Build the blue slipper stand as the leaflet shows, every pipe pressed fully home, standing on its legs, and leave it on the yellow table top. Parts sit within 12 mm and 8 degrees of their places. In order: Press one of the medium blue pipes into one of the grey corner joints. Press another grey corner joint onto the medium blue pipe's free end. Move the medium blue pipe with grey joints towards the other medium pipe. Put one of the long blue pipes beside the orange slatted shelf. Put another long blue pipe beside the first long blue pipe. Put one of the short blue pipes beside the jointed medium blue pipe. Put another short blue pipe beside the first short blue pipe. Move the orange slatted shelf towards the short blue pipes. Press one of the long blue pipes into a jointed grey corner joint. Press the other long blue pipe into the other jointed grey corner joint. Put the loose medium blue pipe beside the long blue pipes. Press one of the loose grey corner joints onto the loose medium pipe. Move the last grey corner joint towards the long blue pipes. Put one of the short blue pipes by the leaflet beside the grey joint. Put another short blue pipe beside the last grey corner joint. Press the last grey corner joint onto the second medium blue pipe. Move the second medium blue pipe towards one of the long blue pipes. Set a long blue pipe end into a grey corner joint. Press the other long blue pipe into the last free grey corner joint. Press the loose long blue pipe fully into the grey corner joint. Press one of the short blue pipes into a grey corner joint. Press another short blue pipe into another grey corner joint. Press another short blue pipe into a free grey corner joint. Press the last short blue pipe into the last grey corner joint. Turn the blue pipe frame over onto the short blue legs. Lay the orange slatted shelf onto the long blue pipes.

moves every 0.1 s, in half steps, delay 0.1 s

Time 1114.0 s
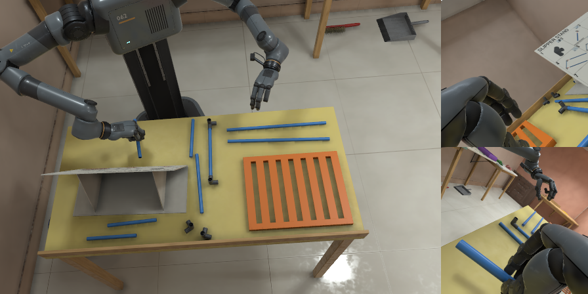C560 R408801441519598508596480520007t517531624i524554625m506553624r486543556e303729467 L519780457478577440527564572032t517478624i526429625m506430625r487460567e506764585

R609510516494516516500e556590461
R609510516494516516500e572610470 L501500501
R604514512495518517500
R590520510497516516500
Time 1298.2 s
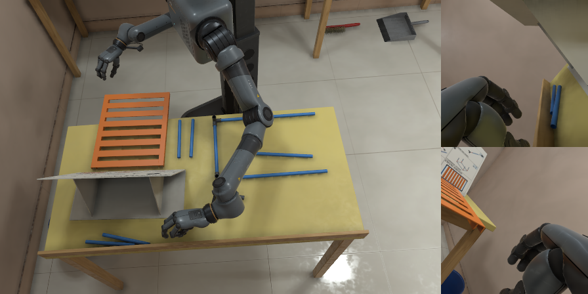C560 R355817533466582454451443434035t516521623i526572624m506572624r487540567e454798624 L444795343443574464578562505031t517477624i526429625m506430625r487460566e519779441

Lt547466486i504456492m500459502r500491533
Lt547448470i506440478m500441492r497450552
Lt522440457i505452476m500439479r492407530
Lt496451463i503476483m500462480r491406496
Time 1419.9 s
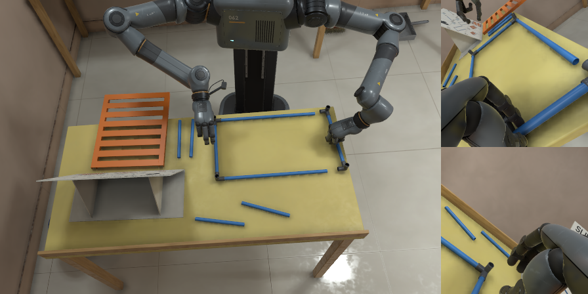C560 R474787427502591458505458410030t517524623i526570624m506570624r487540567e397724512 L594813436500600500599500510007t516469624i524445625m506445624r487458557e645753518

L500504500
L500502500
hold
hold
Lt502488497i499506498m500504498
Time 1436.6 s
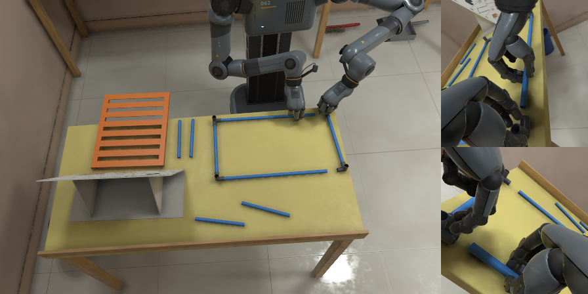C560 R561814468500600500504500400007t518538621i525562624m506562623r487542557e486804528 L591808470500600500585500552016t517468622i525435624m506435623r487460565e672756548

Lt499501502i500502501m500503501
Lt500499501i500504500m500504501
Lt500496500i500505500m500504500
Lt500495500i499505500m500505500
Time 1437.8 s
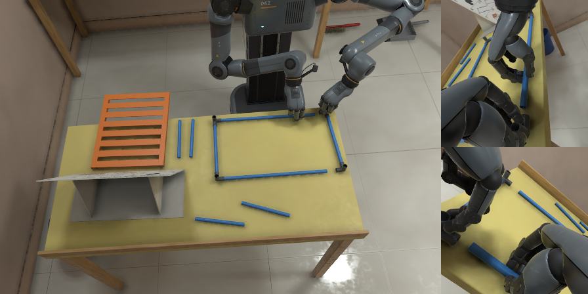C560 R561814468500600500504500400007t518538621i525562624m506562623r487542557e486804528 L591808471500600500585500552008t516465623i525440625m506442624r487460563e672756548

Lt502485495i499510497r500500497
Lr500500497
Lt502484495m500507497
L497500497500498500500r500499497
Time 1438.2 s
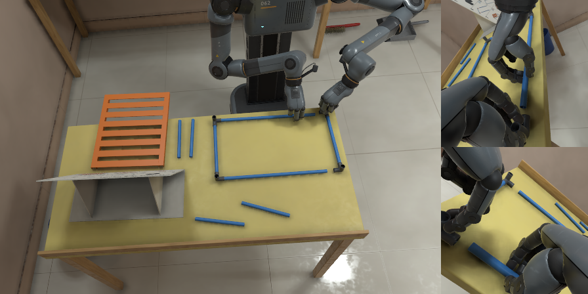C560 R561814468500600500504500400007t518538621i525562624m506562623r487542557e486804528 L591808471500600500585500552008t516465623i525440625m506442624r487460559e672756548

R499504501 L493500496500496500500t503483494i499510496
R500502500 L488500495500494500500
R500498500 L487500494500492500500t503482494r500499499
L487500494500492500500i499511497
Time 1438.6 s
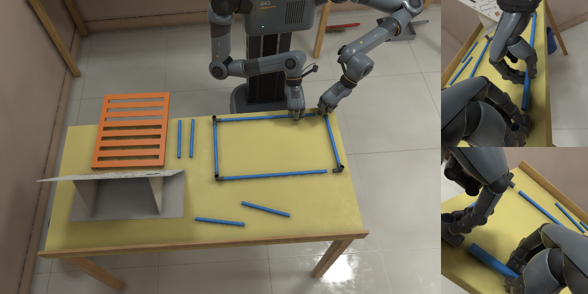C560 R561814468500600500504500400007t518538621i525562624m506561624r487542557e486804528 L589808469500600500583500556008t516465623i525440625m506442624r487458557e671758547

R500498500t501512496i499492498m500491496 L491500495
L496500499500498500500t503481493i499511496m500508496r500499500
R500498500 Li499512496
Rt502514495 L500500500
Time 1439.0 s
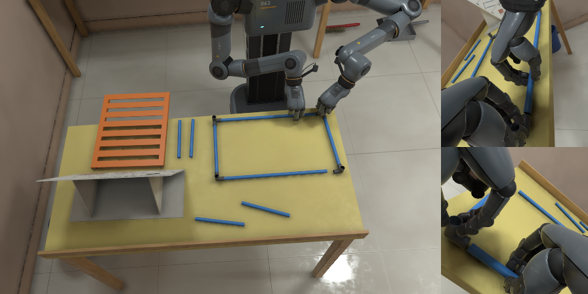C560 R561814468500600500504500400007t517537622i525561624m506561623r487542557e486804527 L588808469500600501581500558007t516465623i525440625m506442624r486457557e670759546

Lt503480493
Rt502517494i499491498m500490496r500501500 Lt504477491i499513495m500509496
Rt502519492i499490497m500489495 L499500501t504475490i499515494m500510495
Rt503520492i499489497m500488495 L497500500m500511495
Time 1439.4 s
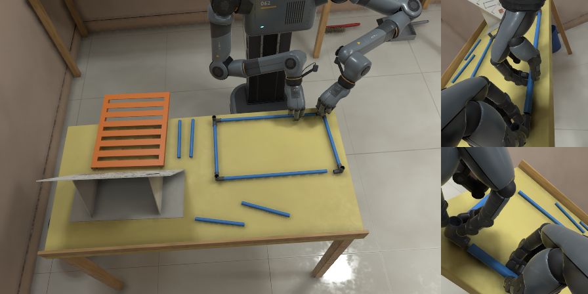C560 R561814468500600500504500400006t518538622i525561625m506560624r486543557e486804527 L588808469500600500581500558007t516465623i525440625m506443624r486457557e670759546

Ri499489496m500487495 L496500502
L496500502
L496500502
L496500502
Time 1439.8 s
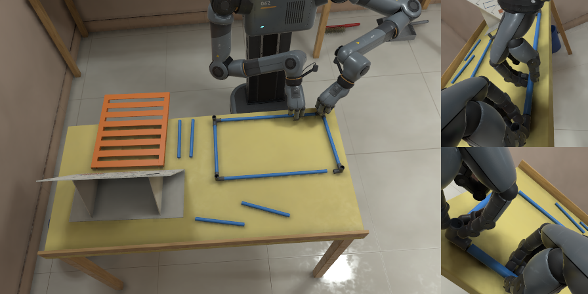C560 R561814468500600500504500400006t518538622i525560624m506560624r486543557e486804527 L587808469500600500581500558007t516465623i525440625m506443624r486457557e670760546

L496500502
L496500502
L497500500
R499500501 L497500500
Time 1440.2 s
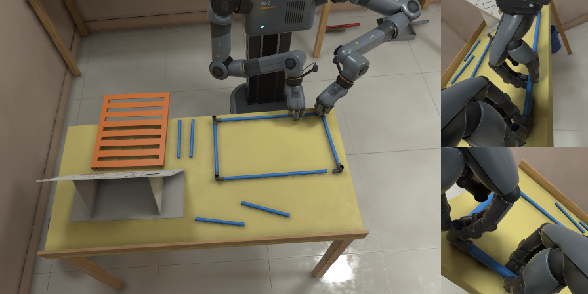C560 R561814468500600500504500400006t518537622i525560624m506560624r486543557e486804527 L586808469500600500581500558007t516465623i525440625m506443624r486457557e670760546

R499498501 L497502500
R500496500
R501498496 Lt505474489m500510495
hold
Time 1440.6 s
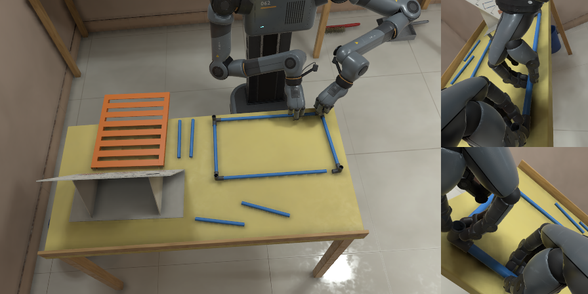C560 R561814468500600500504500400006t518537622i525560624m506559624r486543557e486804527 L586808469500600500581500558007t516465623i525440625m506443624r486457557e669761546

R500502497
R500504500
R500506503
R500504503 L497500500500500500500
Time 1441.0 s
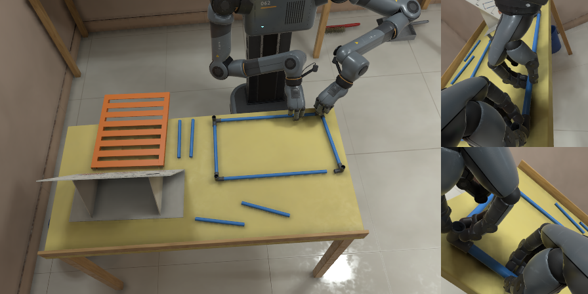C560 R561814468500600500504500400006t518537622i525560624m506560624r486543557e486804527 L586808469500600500581500558007t517465623i525440625m506443624r486457557e669761546

R500502503
R500500503
L497502500
R500502500 L496500499
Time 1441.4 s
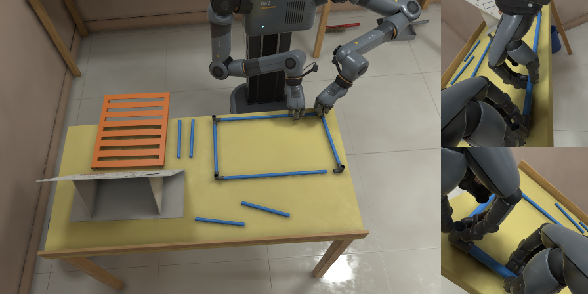C560 R561814468500600500504500400006t518537622i525560624m506560624r486543557e486804528 L586808469500600500581500558007t517465623i525440625m506443624r486457557e669761545

L493500499
L491502498
L490502499
L493500499
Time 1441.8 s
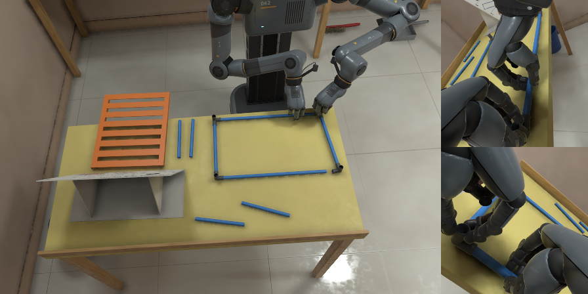C560 R561814468500600500504500400006t518537622i525560624m506560624r486543557e486804528 L584808469500600500581500558007t517465623i525440625m506443624r486457557e669762544

R500504500 L494500500
hold
hold
Rt501511496i500495498m500494497 Lt502487496i499508498m500505498
Rt500499500i500499500m500499500 Lt500501500i500501500m500501500
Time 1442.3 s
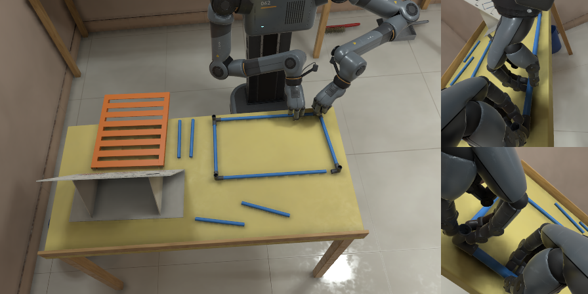C560 R561814468500600500504500400006t518537622i525560624m506560624r486543557e486804528 L584808469500600500581500558007t517465623i525440625m506443624r486457557e669762544

Ri500501500m500501500 Li500499500m500499500
Rt500499500i500502500m500502500 Lt500501500i500498500m500498500
Rt500499500i500502500m500502500 Li500497500m500497500
Rt500498500i500503500m500503500 Lt501501500i500497500m500497500
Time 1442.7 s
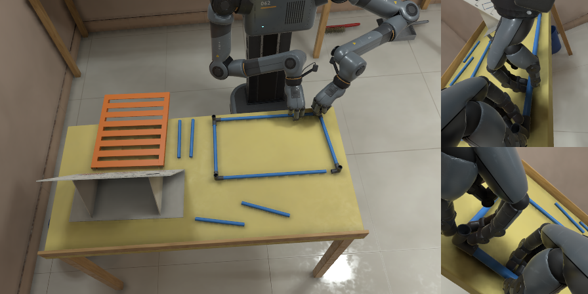C560 R561814468500600500504500400011t517535622i525562624m506562624r486543557e486804528 L584808469500600500581500558012t516469624i525438625m506441624r486457557e668762544

Rt500490501i501508500m500509500r500499504 Lt501507500i501492500m500490500r500501504
Rt500485501i501509500m500510500r500499505 Lt501513499i501490500m500488500r500501505
Rt500489501m500507500r500499505 Lt500509499r500501505
Rr500499505 Lr500501505
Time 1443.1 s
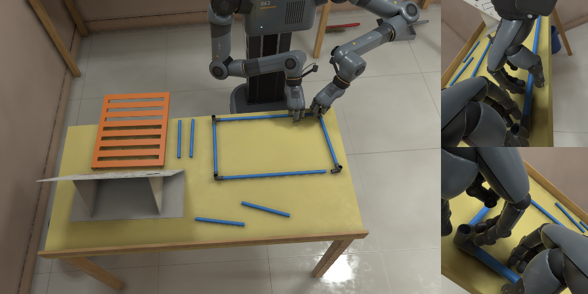C560 R561814468500600500504500400033t517522623i526571625m506571624r487542561e486804528 L584808469500600500581500558033t517478623i526429625m506429624r487458561e668762544

Rr500499504 Lt499500500r500501505
Rr500499504 Lr500501504
R500496500r500499502 L500496500
R500488500 L500490500
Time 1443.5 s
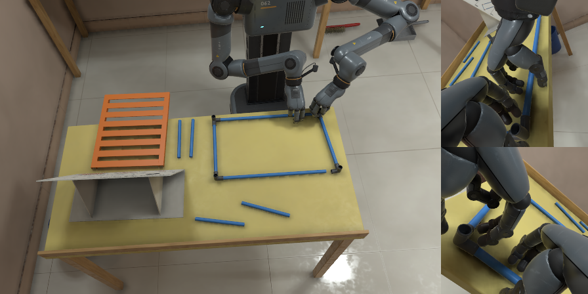C560 R561814468500600500504500400035t517521624i526572625m506572624r487541566e486804528 L584808469500600500581500558034t516479623i526427625m506428624r487460566e668762544

R500476500e504496487 L500476500
R501462499 L500460497499500501500
R500452492494500500500t500502500i500499500m500499500 L501452490496500504500
R502450480489500501500t500509498i500496499m500496499r500500499 L503452479495500509500
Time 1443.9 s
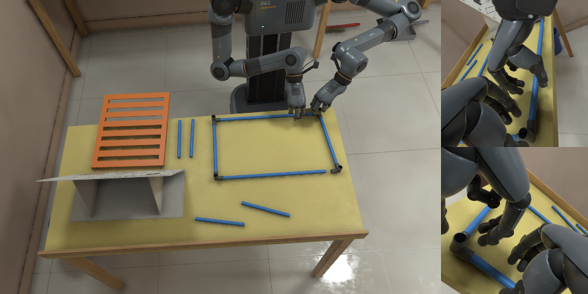C560 R561806467500600498504498400034t517521624i526572625m506572624r487540566e488803524 L584801468499600499581502558034t516478623i526427625m506428624r487460566e670759543

R501458466482500500500t500502500i500499500m500499500r500500501 L506456463490502515500
R501468450474498499500t500508498i500496499m500496499r500500499 L508466446486502522500
R502474440469498499500t500498501i500500501m500500501r500500501 L509474436482502527500
R503478436464500498500t500502500i500499500m500499500r500500499 L510478431479502530500
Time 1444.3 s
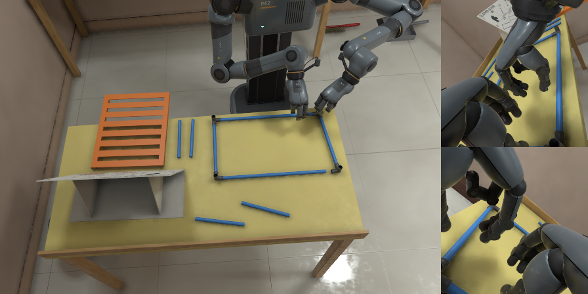C560 R562799457501598481505481402024t517528622i525568624m506568624r487540566e487801519 L585793457484598489581520556034t516478623i526427625m506428624r487460567e669759543

R502480435464500498500t500496501i500501501m500501501r500500501e473484473 L512480430479502530500
R502482435464500498500m500501500e473484473 L512480430479502530500
R502484432470500497500i500501500e480484474 L510484429483502525500
R503490430480498498500 L509490430488502516500
